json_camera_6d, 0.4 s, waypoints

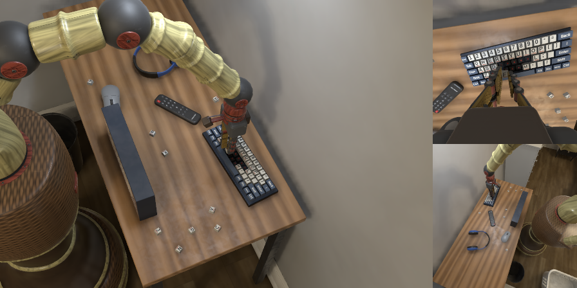R 41 6 1557, -6 52 85, 33 82 -48, 15. Base. Camera 1401, 5 -52 -85
{"arm": {"position": [0.041, 0.006, 1.557], "rotation": [0.944, -0.251, 0.215, 0.326, 0.816, -0.478], "gripper": 0.015}, "base": [0.000, 0.000, 0.000]}

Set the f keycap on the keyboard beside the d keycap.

{"arm": {"position": [0.056, -0.004, 1.570], "rotation": [0.872, -0.396, 0.288, 0.487, 0.760, -0.430], "gripper": 0.014}, "base": [0.000, 0.000, 0.000]}
